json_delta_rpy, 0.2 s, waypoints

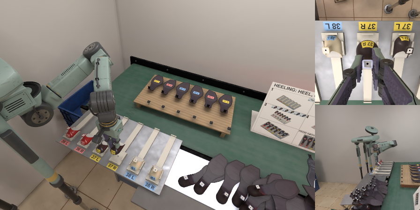R 332 -351 166, 0 0 -100, -14 99 0, 15. Base. Camera 100 -699 783, 60 37 -70, 55 -83 3

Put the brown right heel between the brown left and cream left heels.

{"arm": {"position": {"x": 0.3, "y": 0.4, "z": -15.0}, "grip": 0.06}, "base": {"forward": -0.1, "left": 0.1, "turn_left": 0.0}}
